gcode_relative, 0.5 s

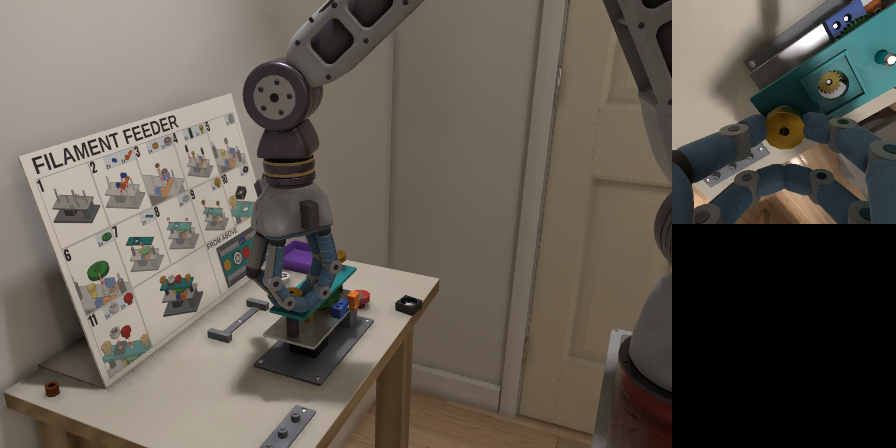R 747 150 112, -5 3 -100, -53 -85 0, 18, tips 18 -16 145, 18 18 145, -18 4 140, -18 -5 140. Base. Camera 396 762 495, 41 -83 -37, -90 -44 -1

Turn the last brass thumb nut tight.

G91 G1 X0.4 Y1.2 Z-0.1 A0.0 B0.1 C-6.2 S3.8
